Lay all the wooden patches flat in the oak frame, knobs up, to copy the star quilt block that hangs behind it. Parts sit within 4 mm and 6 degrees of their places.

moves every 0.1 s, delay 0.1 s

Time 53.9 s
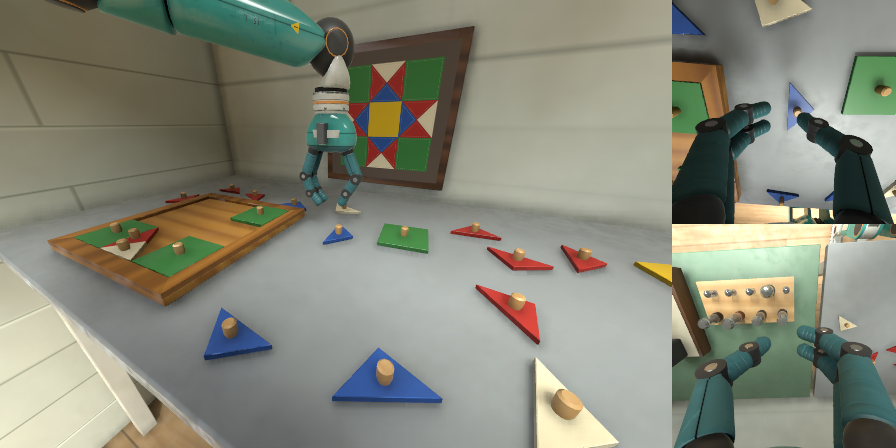C524 R652476230500600500410500544028t500477645i512522647m488522647e621439165 L505533353500600500592500462028t500523645i512478646m488477647e438462327

L552501485500498500500
L549503486500498499500
L542506488500498499500e539503496
L533508490501498500500
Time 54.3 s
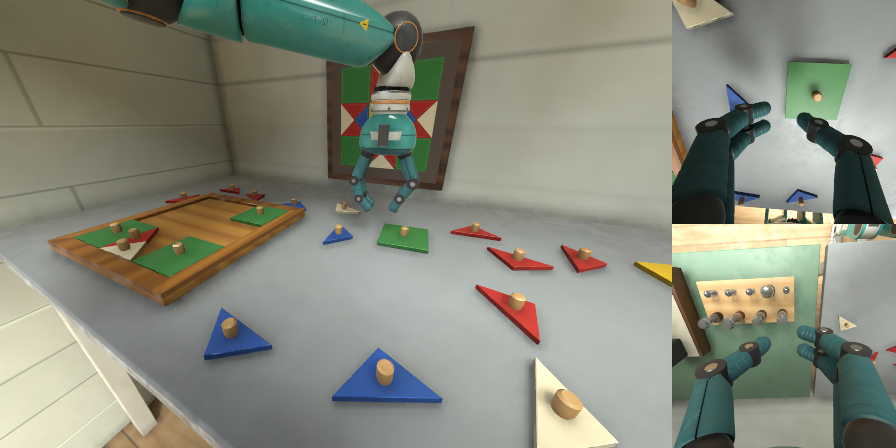C524 R652477230500600500410500544028t500477645i512522647m488522647e621439165 L527534346500600499594500465028t500523645i512478646m488477647e457464327

L519506494
hold
L500500501500500499500
hold
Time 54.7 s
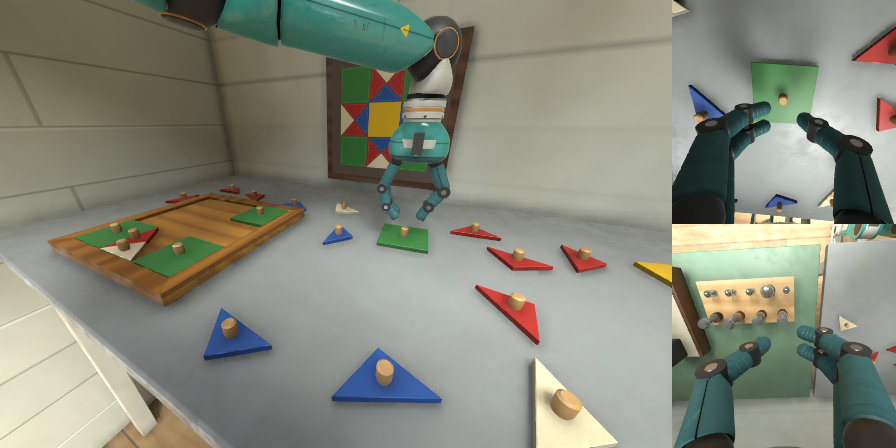C524 R652477230500600500410500544028t500477645i512522647m488522647e621439165 L534536344500600500594500466028t500523645i512478646m488477647e462465326

L500502500t500497500i500504500m500504500
L502511504t500496500m500505500
L504520508t500496500i500504500m500505500
L503521506t500496500i500505500m500505500
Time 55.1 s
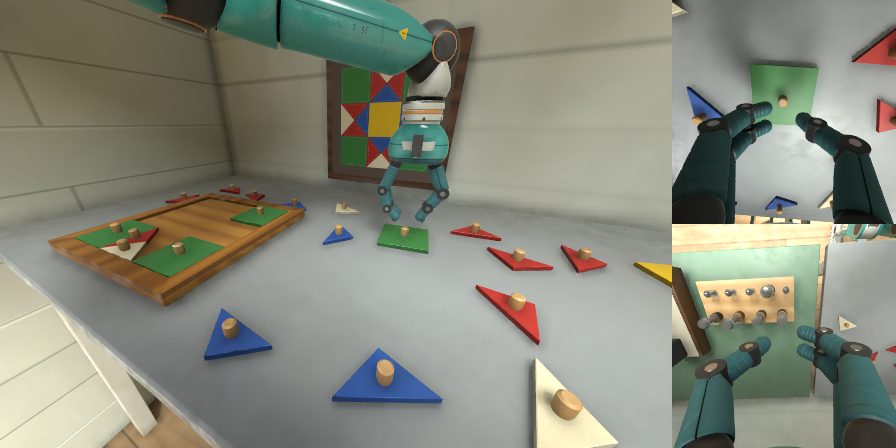C524 R652477230500600500410500544028t500477645i512522647m488522647e621439165 L535539346500600500594500466022t500520645i512481646m488481647e464468325

L501516502t500496500m500505500
L500509500t500496500i500505500m500505500
Lt500496500i500505500m500505500
Lt500496500i500505500m500505500
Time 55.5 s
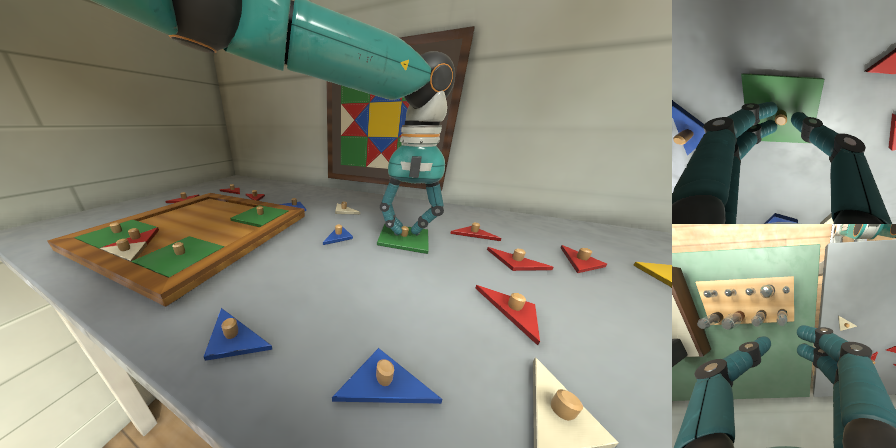C524 R652477230500600500410500544028t500477645i512522647m488522647e621439165 L535545347500600500594500466012t500515645i512486646m488486647e465470325

Lt500496500i500505500m500505500
Lt500496500i500505500m500505500
Lt500501500i500505500m500500499
Lt500498499i500501499m500502499
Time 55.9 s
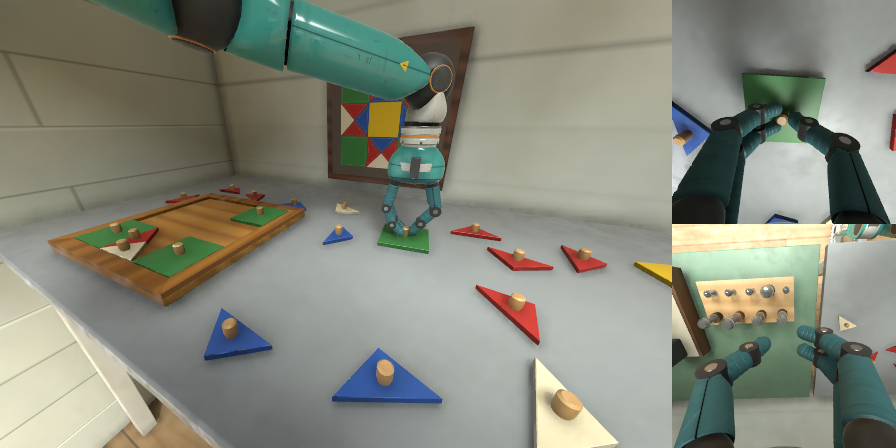C524 R652477230500600500410500544028t500477645i512522647m488522647e621439165 L535545347500600500594500466005t500513646i512491647m488490647e465470325

L500498500t500496499i500501499m500503499
L500490500
L499480501
L490473503i500502499
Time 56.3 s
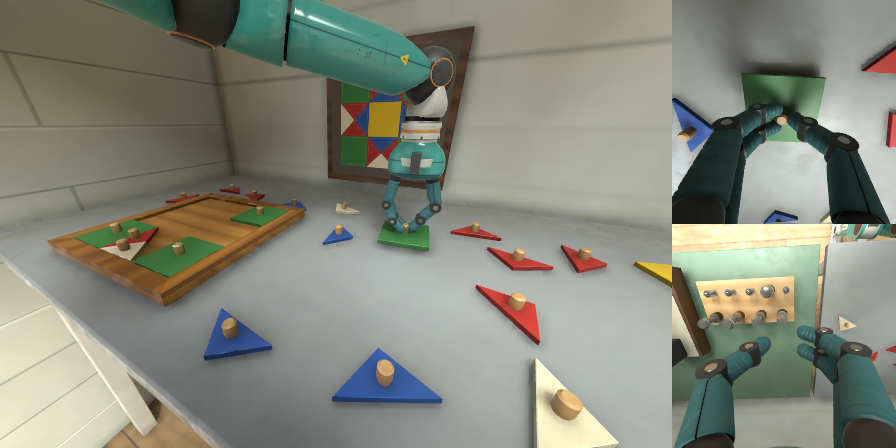C524 R652477230500600500410500544028t500477645i512522647m488522647e621439165 L535541347500600500594500466005t500512646i512490647m488490647e464468325

L478470507500501500500
L462477512
L451486516
L444495517499501500500
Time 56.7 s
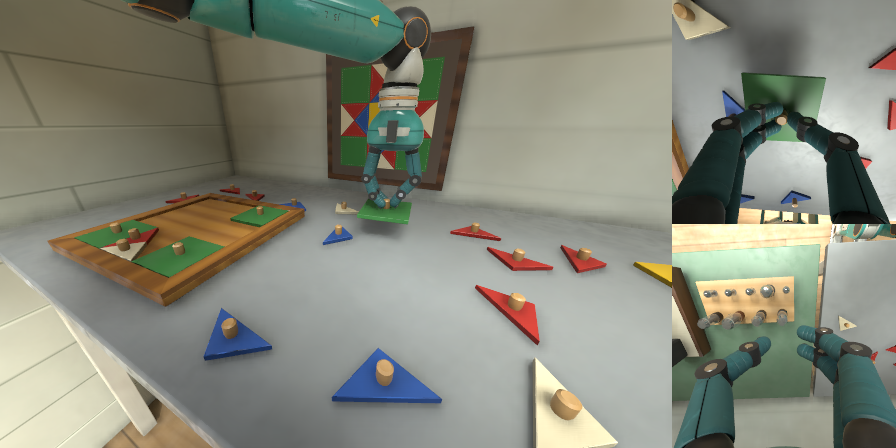C524 R652477230500600500410500544028t500477645i512522647m488522647e621439165 L520531352501600501594500465004t500512646i512491647m488490647e449462327

L441499518
L439500519500501501500
L439500520500501501500
L440500519500501500500
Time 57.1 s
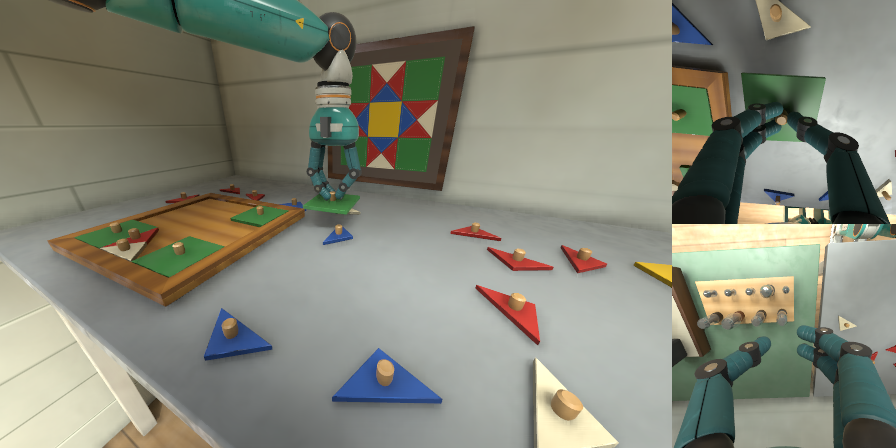C524 R652477230500600500410500544028t500477645i512522647m488522647e621439165 L494531360500600500593500464004t500512646i512491647m488490647e428460326

L440500519500501500500e460493488
L440500519e464492487
L441500519500501501500
L438501520
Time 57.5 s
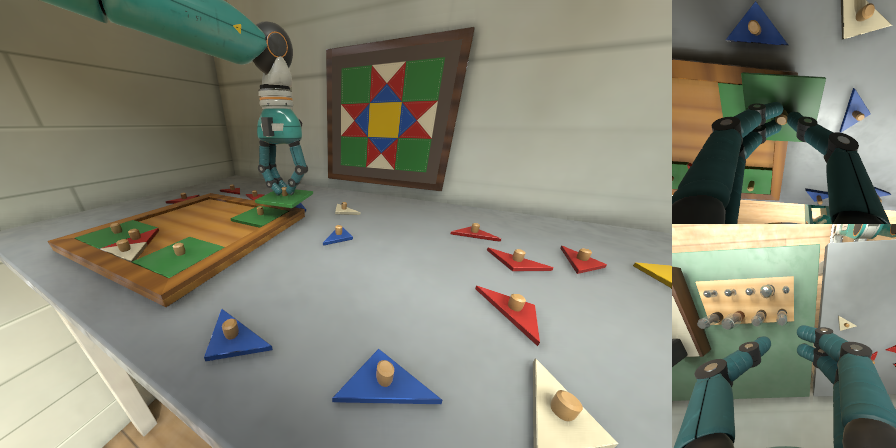C524 R652477230500600500410500544028t500477645i512522647m488522647e621439165 L468531368500600500593500463004t500512646i512491647m488490647e411458320

L440498520500501500500
L440500519
L441500519500501500500
L444500518
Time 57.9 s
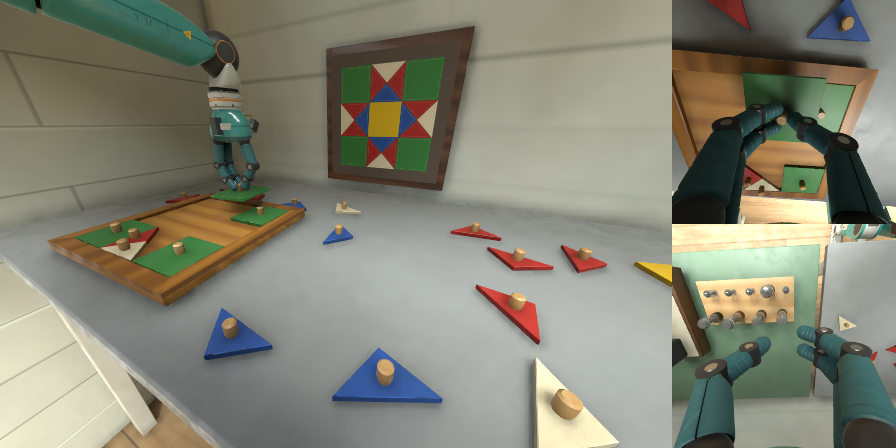C524 R652476230500600500410500544028t500477645i512522647m488522647e621439165 L442531377501600500592499461004t500512646i512491646m488490647e401457315

L446502517500501501500
L454507514500502501500
L465510511
L480508507
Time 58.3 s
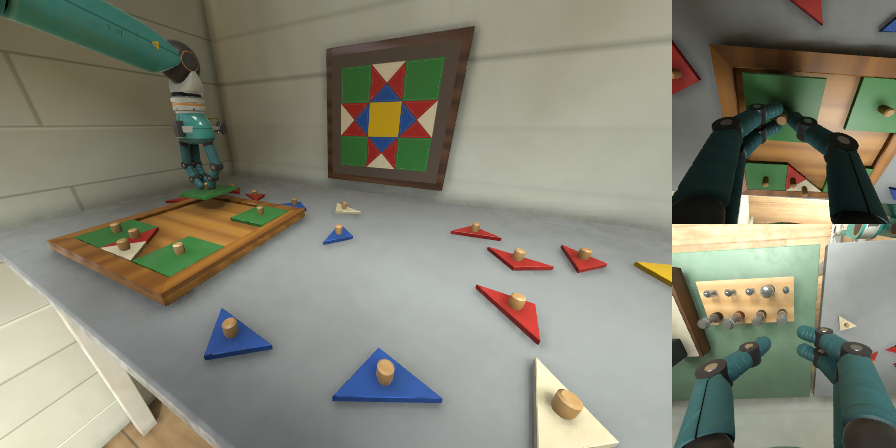C524 R652476230500600500410500544028t500477645i512522647m488522647e621439165 L421534383500600500591500460004t500512646i512491646m488490647e399459313

hold
hold
hold
hold
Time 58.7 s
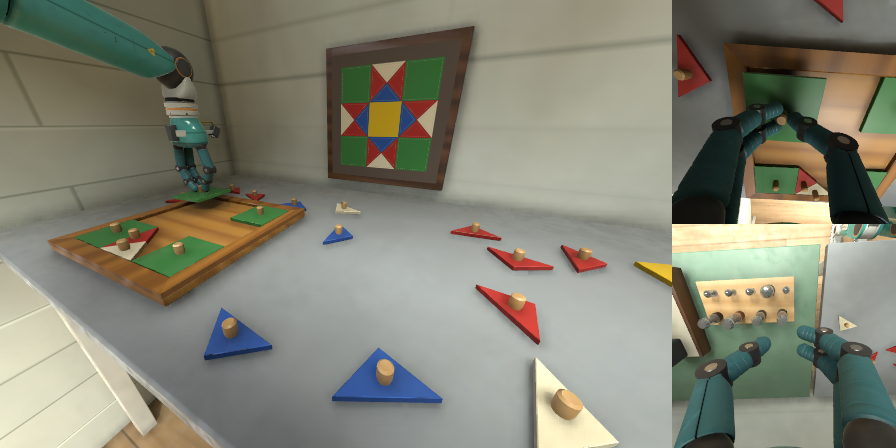C524 R652476230500600500410500544028t500477645i512522647m488522647e621439165 L420534384500600500591500460004t500512646i512491646m488490647e399460313

hold
L500507500
L499514500e503503503
L499516500
L500513501
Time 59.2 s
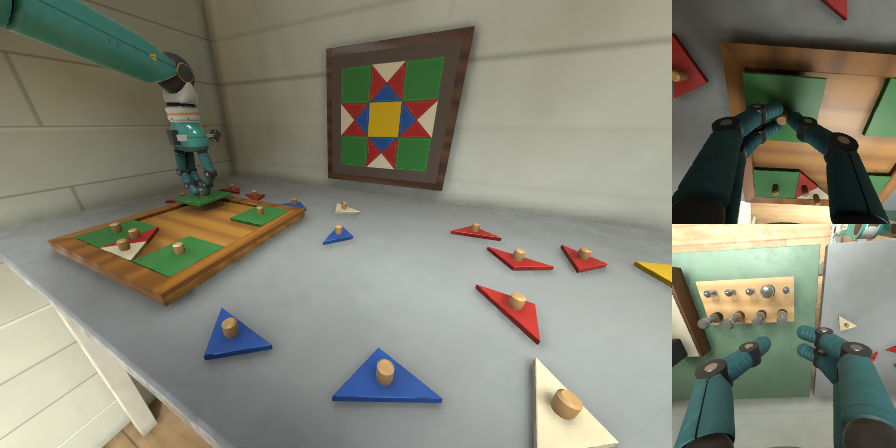C524 R652477230500600500410500544028t500477645i512522647m488522647e621439165 L420538384500600500591500460004t500512646i512491646m488490647e400461314

L499509502
L498504504
L499502503
hold
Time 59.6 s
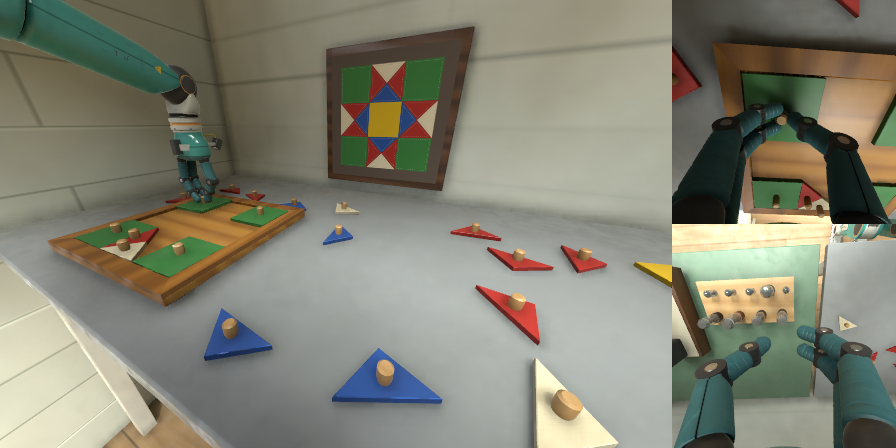C524 R652477230500600500410500544028t500477645i512522647m488522647e621439165 L419542385500600500591500460004t500512646i512491646m488490647e401463315

hold
Li500501500
L499499501t500499500i500501500m500501500
Lt500501500i500499500m500499500
Lt500502500i500497500m500497500
L500499500t500503500i500496500m500496500
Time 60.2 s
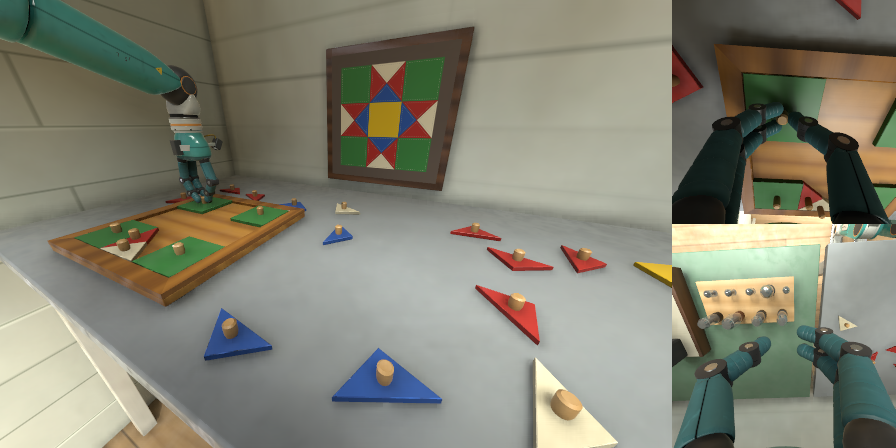C524 R652477230500600500410500544028t500477645i512522647m488522647e621439165 L419542385500600500591500460006t500513646i512491646m488490647e401463315

L500496500t500504500i500495500m500495500
L500488500t500510499i500489500m500489500
L503480500500499500500t500508499
L516481499500492500500
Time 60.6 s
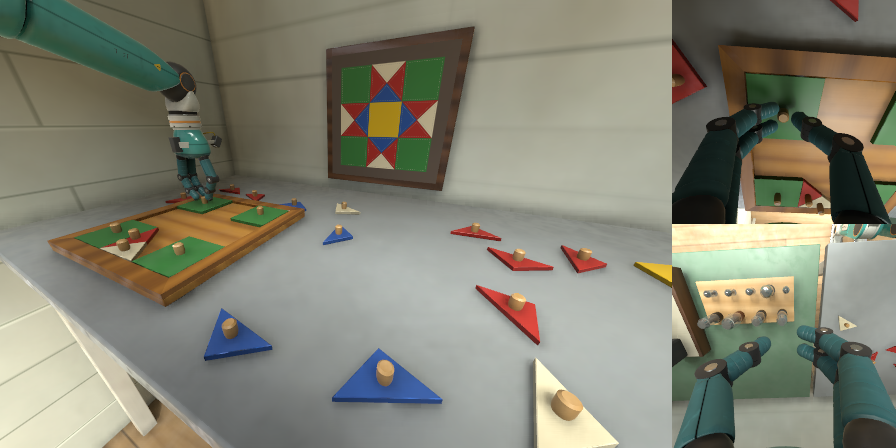C524 R652477230500600500410500544028t500477645i512522647m488522647e621439165 L419538385500600500592500460021t500521646i512482646m488482647e400461314

L532488499500484500500
L545494500500481500500
L550498500500481500500
L554500500500481499500
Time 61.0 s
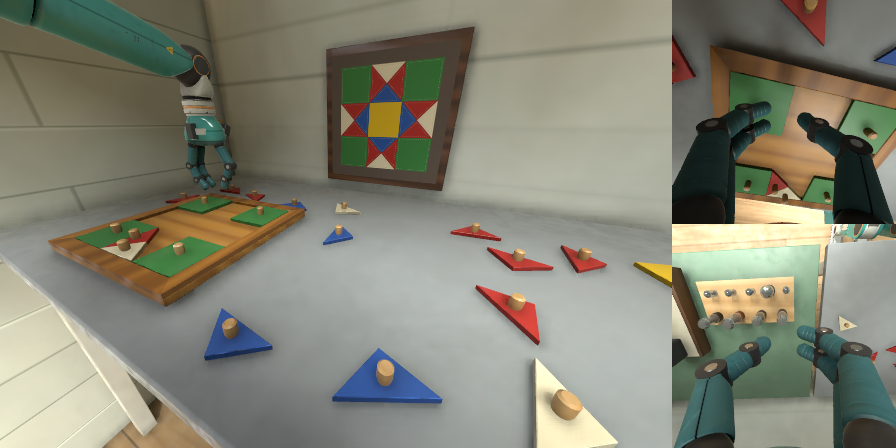C524 R652477230500600500410500544028t500477645i512522647m488522647e621439165 L434533385500600500598500481029t500524645i512478647m488477647e406460317

L556500500500480499500
L557500500500480500500e532500513
L557500500500481500500
L557500500500481500500
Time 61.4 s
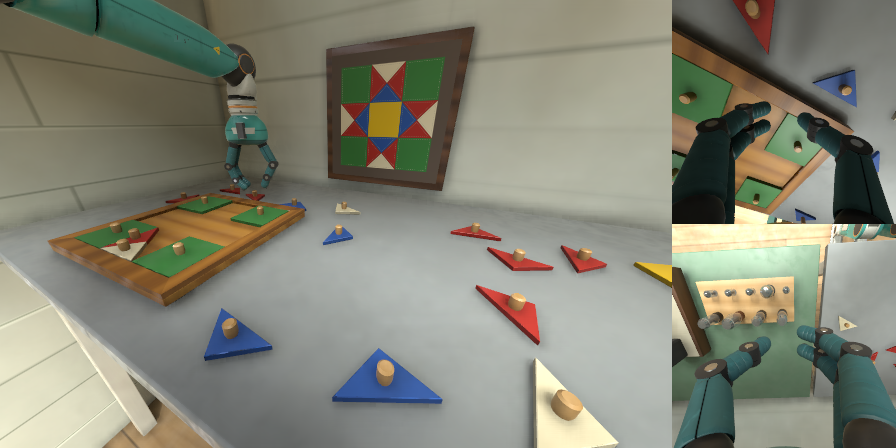C524 R652477230500600500410500544028t500477645i512522647m488522647e621439165 L458533385500600500599500511029t500524645i512478647m488477647e420461323

L556501500500480500500
L557500500500480499500
L557500500500480499500
L555501500500481500500
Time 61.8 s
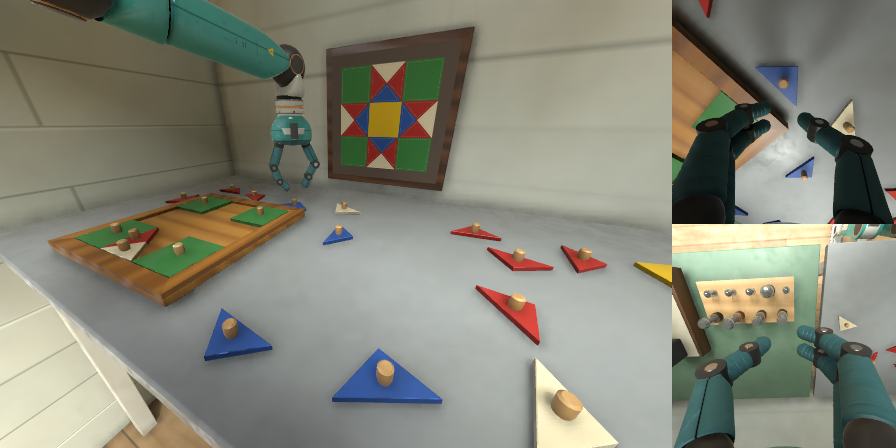C524 R652477230500600500410500544028t500477645i512522647m488522647e621439165 L483533385500600500592500539029t500524645i512478647m488477647e438464327

L551503500500481500500
L543506500501481500500
L534508500501482500500
L519506500500489500500
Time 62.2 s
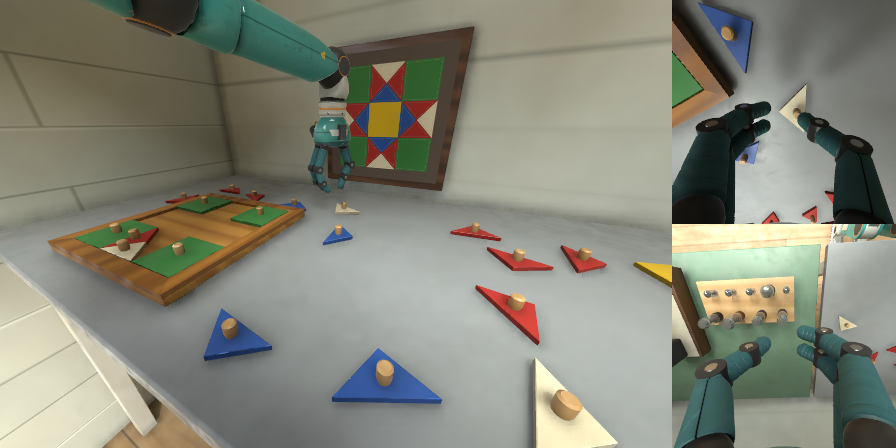C524 R652477230500600500410500544028t500477645i512522647m488522647e621439165 L504535385500600500577500564029t500524645i512478647m488477647e459467326

L506502500500496500500
hold
hold
L501514501500503500500t500496500i500504500m500506499
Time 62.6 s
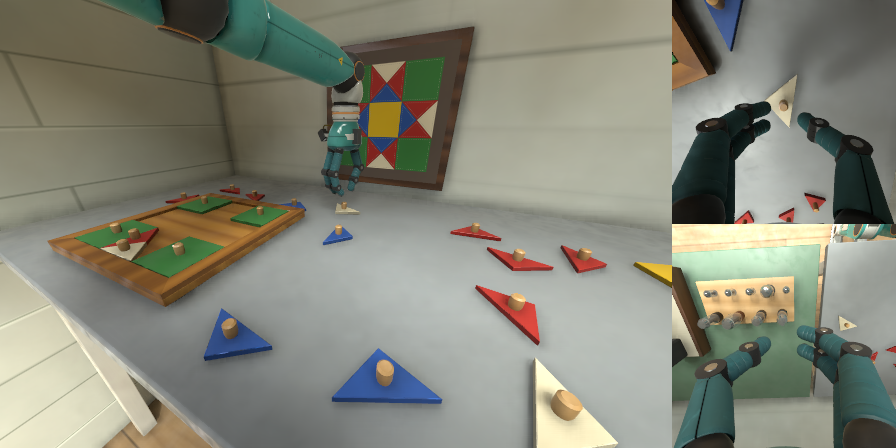C524 R652477230500600500410500544028t500477645i512522647m488522647e621439165 L507536384500600500572500569029t500524645i512478647m488477647e461468326

L502526502500506500500t500495500i500505500
L502525501500505500500i500505500m500506499
L501514501t500495500i500505500m500505500
L499507500t500495500i500505500m500505500
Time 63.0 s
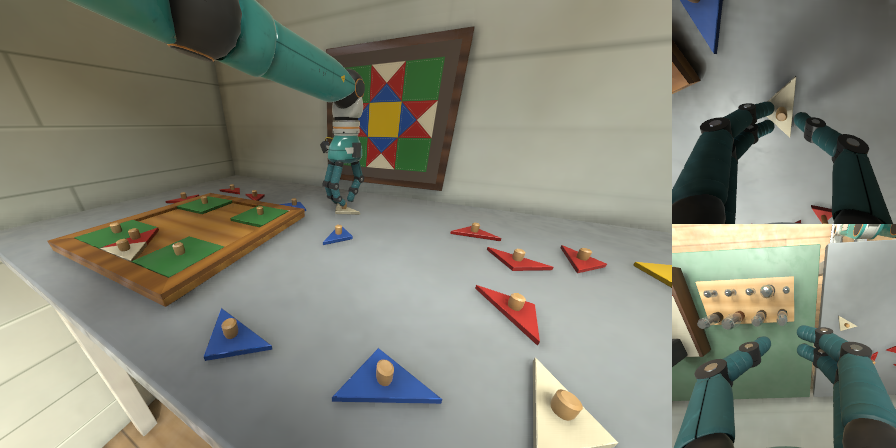C524 R652477230500600500410500544028t500477645i512522647m488522647e621439165 L507544385500600500576500565019t500519645i512482647m488483646e465473325

Lt500495500i500505500m500504500
Lt500495500i500505500m500505500
Lt500495500i500505500m500505500
Lt500495500i500505500m500505500
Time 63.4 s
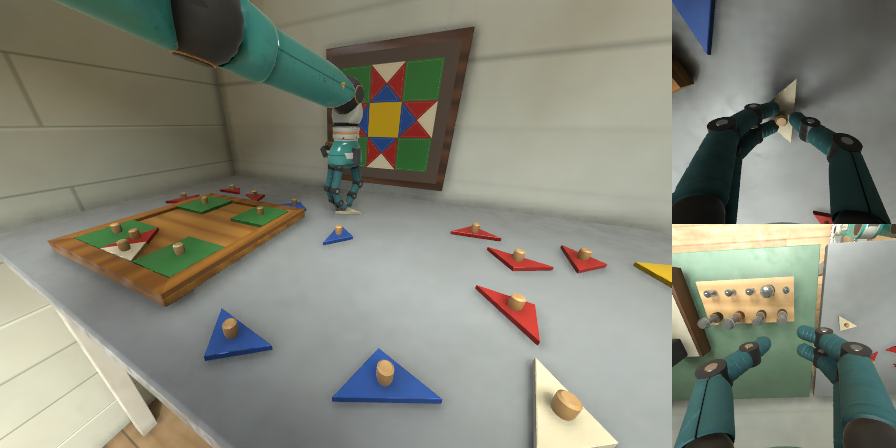C524 R652477230500600500410500544028t500477645i512522647m488522647e621439165 L507546385500600500576500565008t500513645i512488647m488488647e464474325

Lt500501500i500505500m500501500
Lt500498499i500502499m500502499
L500499500t500496498
L501490500t500494498i500501499m500503499
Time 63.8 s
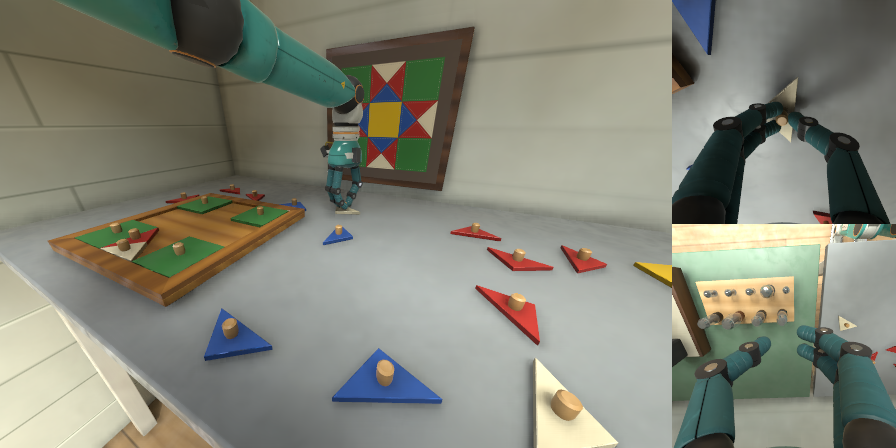C524 R652477230500600500410500544028t500477645i512522647m488522647e621439165 L507546385500600500576500565005t500513646i512491647m488490647e464474325

L499480500500499500500i500502499
L489473500500496500500t500496499i500503499
L477470499500492500500
L461476498500490500500
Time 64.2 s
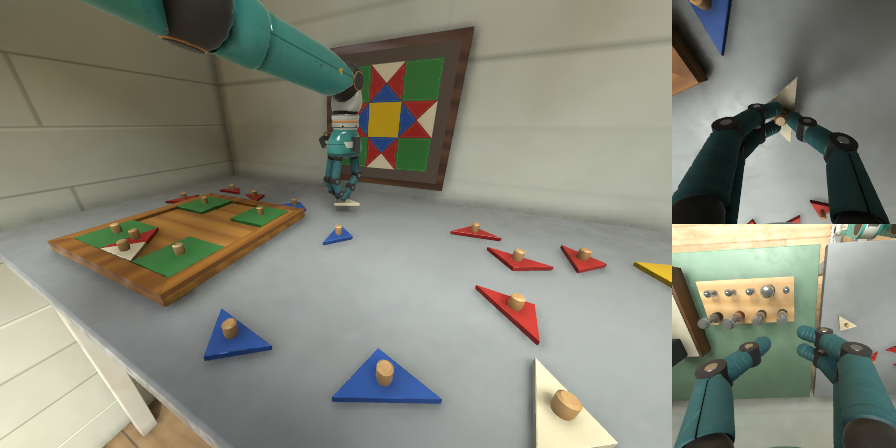C524 R652477230500600500410500544028t500477645i512522647m488522647e621439165 L504537385500600500573500568004t500511645i512490647m488490647e455466327

L449486498500490499500
L442494498499490499500
L439498497499490500500
L439500497499491500500e451491491
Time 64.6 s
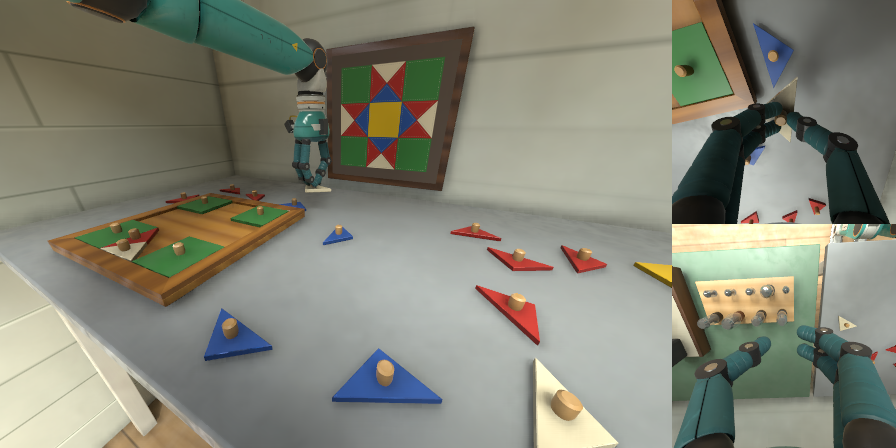C524 R652477230500600500410500544028t500477645i512522647m488522647e621439165 L482531384500600501562499578004t500511646i512490647m488490647e431461326

L438501498500490500500e454490488
L441501498500490500500
L444502498499490500500
L453507498499491500500
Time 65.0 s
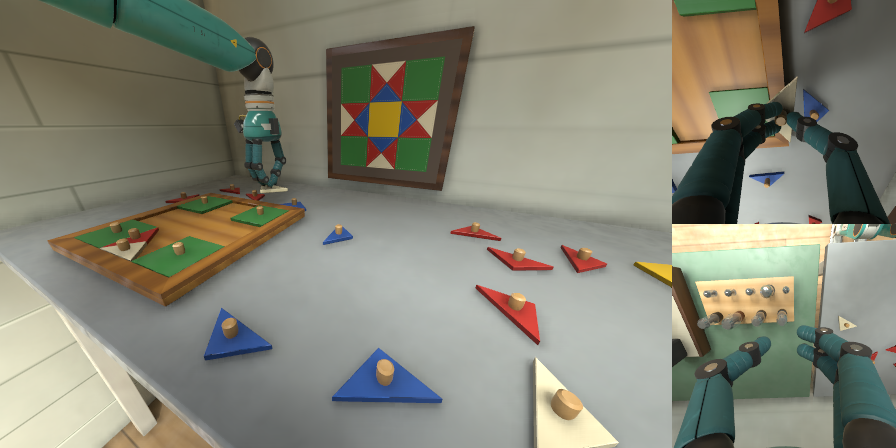C524 R652476230500600500410500544028t500477645i512522647m488522647e621439165 L456531383500600501550499587004t500511646i512490647m488490647e413458321

L463510499500491500500
L480508499500494500500
hold
L500500500500500501500
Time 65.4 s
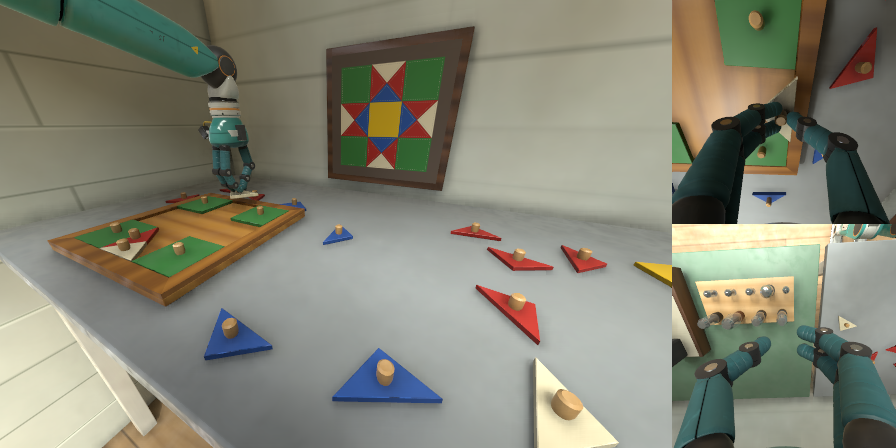C524 R652477230500600500410500544028t500477645i512522647m488522647e621439165 L443534383501600500540500592004t500511646i512490647m488490647e407459318

hold
hold
L499508500
L499516501
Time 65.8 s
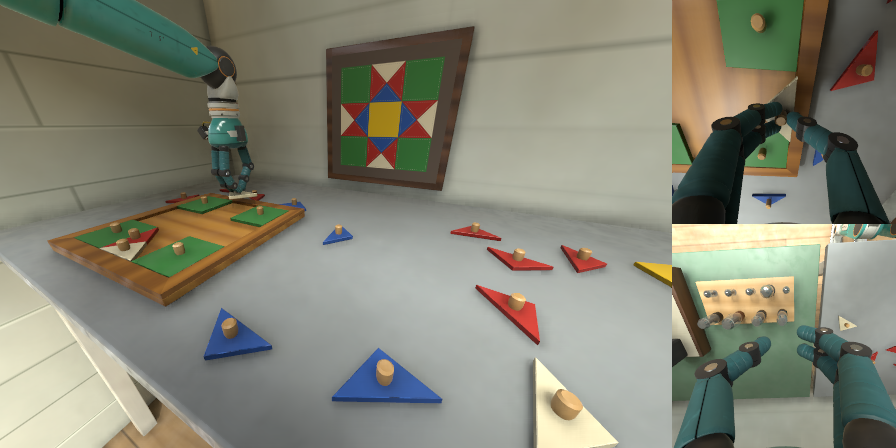C524 R652477230500600500410500544028t500477645i512522647m488522647e621439165 L443535383500600500540500591004t500511646i512490647m488490647e408459318

L499517501
L500513500
L501509501
L502505502
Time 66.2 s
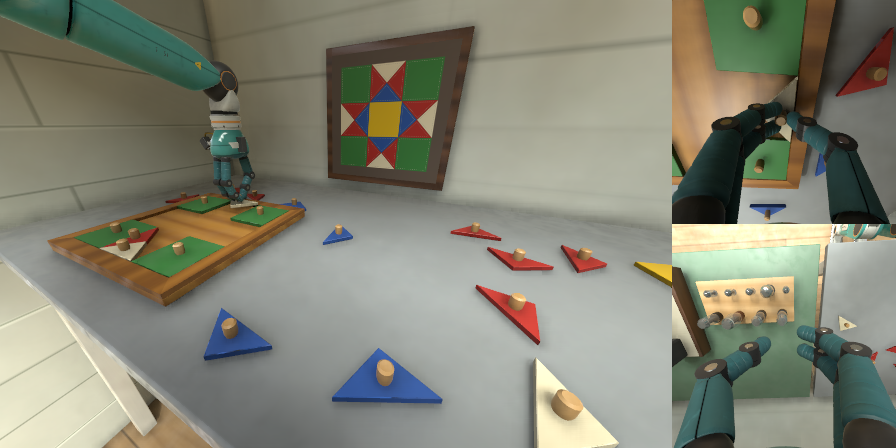C524 R652477230500600500410500544028t500477645i512522647m488522647e621439165 L442541383500600500540500591004t500511646i512490647m488490647e409462319

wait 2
Lt500498499
Lt500499500i500501500m500501500
Lt500501500i500499500m500499500
L500499501t500502500i500498500m500498500
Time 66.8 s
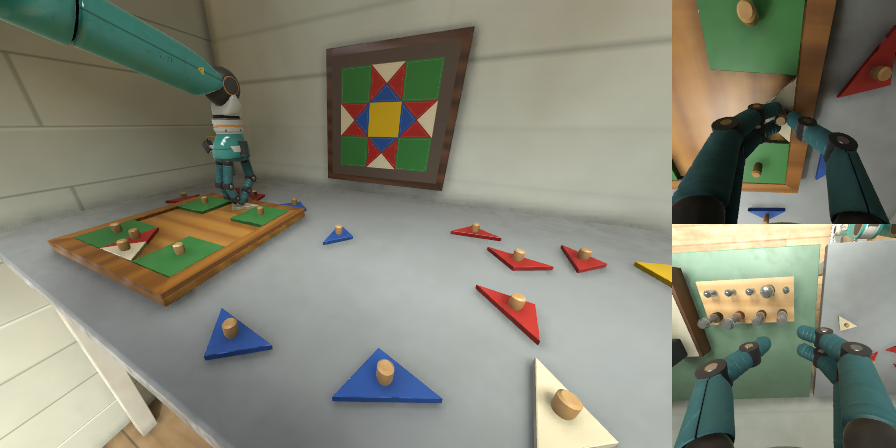C524 R652477230500600500410500544028t500477645i512522647m488522647e621439165 L443542383500600500540500591005t500511646i512489647m488489647e409462319

L500498500t500504500i500497500m500496500
L500496500t500505500i500495500m500495500
L500488500t500511500i500488500m500489500
L502480498500502500500t500509500i500491500m500491500
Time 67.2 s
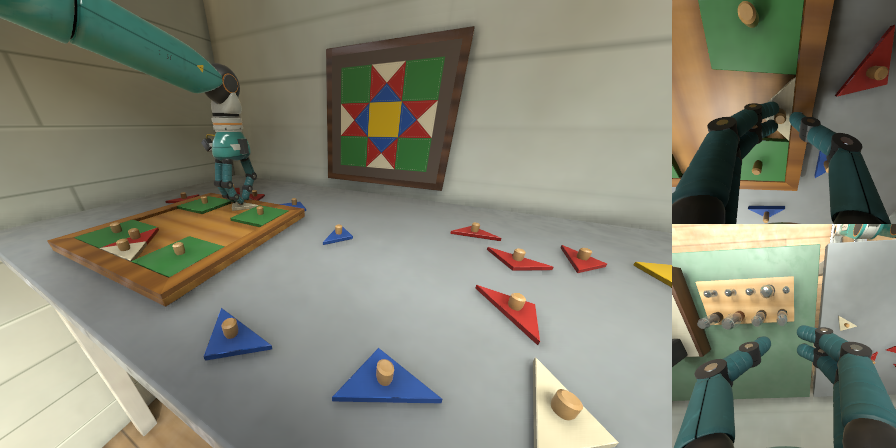C524 R652477230500600500410500544028t500477645i512522647m488522647e621439165 L443539384500600500540500591017t500518646i512483647m488483647e409461319

L511481488500508500500
L521487477500515500500
L528494467500518500500
L533498462500519500500
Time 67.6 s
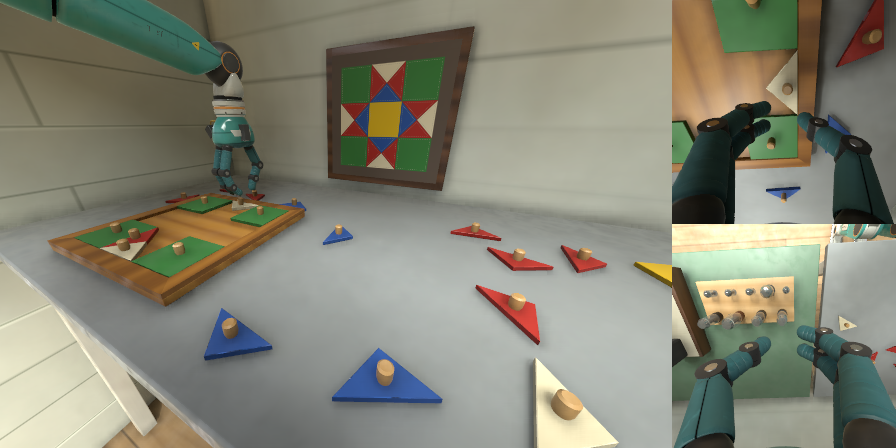C524 R652477230500600500410500544028t500477645i512522647m488522647e621439165 L451533375500600501557499582029t500524646i512478647m488477647e405457317

L537500459499519500500e498494498
L538500459499518500500e503495501
L538500458499518500500e506497503
L539500458500518500500e510497505
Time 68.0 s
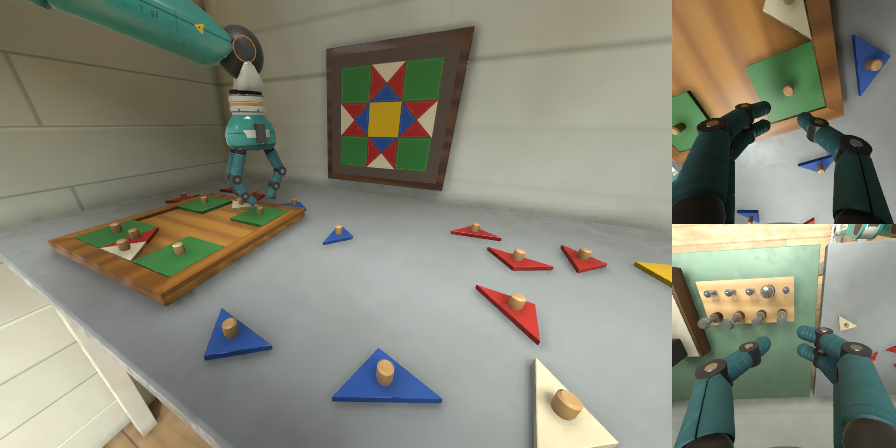C524 R652477230500600500410500544028t500477645i512522647m488522647e621439165 L467533357500600501578500563029t500524646i512478647m488477647e406455317

L538501457499518500500
L539499457499519499500
L538501458499518500500
L538500458500518500500
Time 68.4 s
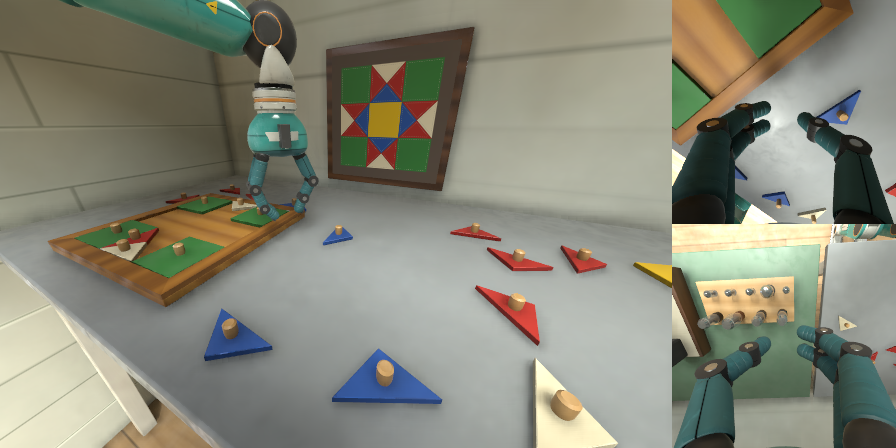C524 R652477230500600500410500544028t500477645i512522647m488522647e621439165 L484533338500600500592500540029t500524646i512478647m488477647e413456320

L538500458500519500500
L538500458500519500500e534502511
L539501458499518500500e538502511
L538501458499518500500e542504509
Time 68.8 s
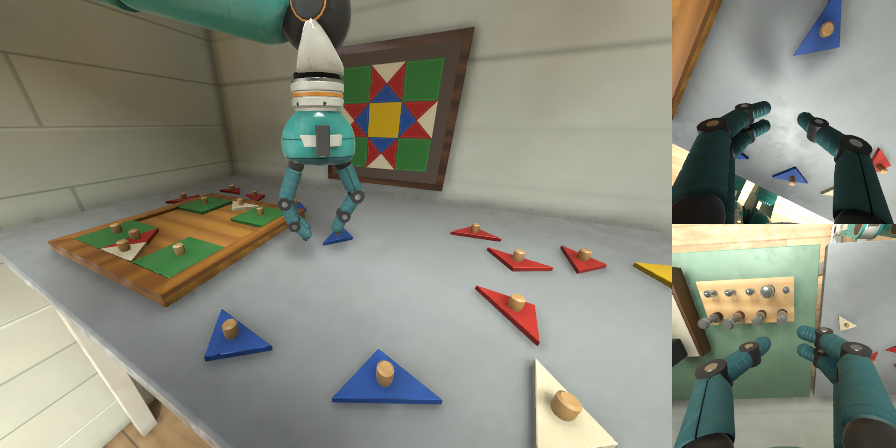C524 R652477230500600500410500544028t500477645i512522647m488522647e621439165 L500533319500600501599500512029t500524646i512478647m488477647e427457325

L538501457499518500500e545506507
L539498459500518499500e547504504
L538501458500518500500e550506502
L538500458500518500500e552505498
